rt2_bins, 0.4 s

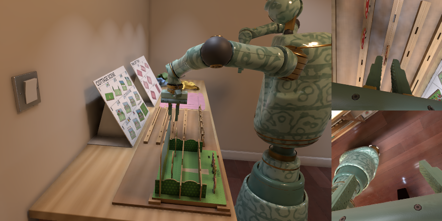R 284 -384 231, -1 0 -100, 0 -100 0, 110. L 483 277 90, 0 0 -100, 96 29 0, 17. Base. Camera 143 1210 461, 35 -88 -32, -92 -39 3

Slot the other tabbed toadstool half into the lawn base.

0 128 128 128 128 128 128 0 128 128 116 128 128 128 216 128 128 128
